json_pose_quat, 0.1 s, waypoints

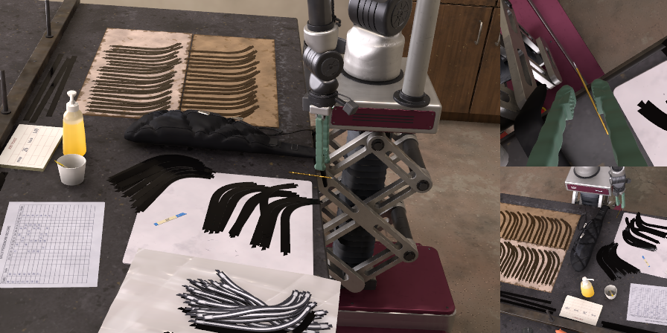R 164 242 48, -11 1 -99, 37 93 -3, 19. Camera 400 1936 1037, -3 -86 -52, -100 -1 7
{"arm": {"position": [0.164, 0.242, 0.048], "rotation": [0.054, -0.187, -0.981, 0.005], "gripper": 0.019}}

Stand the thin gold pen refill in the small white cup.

{"arm": {"position": [0.154, 0.243, 0.040], "rotation": [0.053, -0.078, -0.996, 0.000]}}
